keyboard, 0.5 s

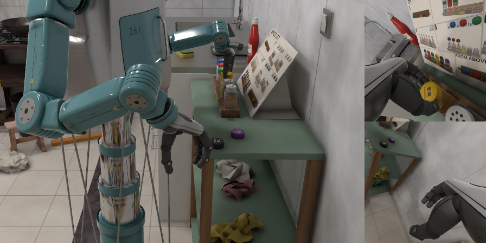R 10 467 807, 0 100 0, 86 0 51, 54, tips 15 12 124, 21 81 126, 4 81 125. L 194 553 1706, 1 100 2, -33 2 -95, 43, tips 15 -17 125, 21 -75 126, 4 -74 125. Base. Camera 680, 1 41 91, 100 -1 0

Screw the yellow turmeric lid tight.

R> x1 L> e19 x17 thumb 1 -17 -4 index 0 10 -2 middle 0 1 -1
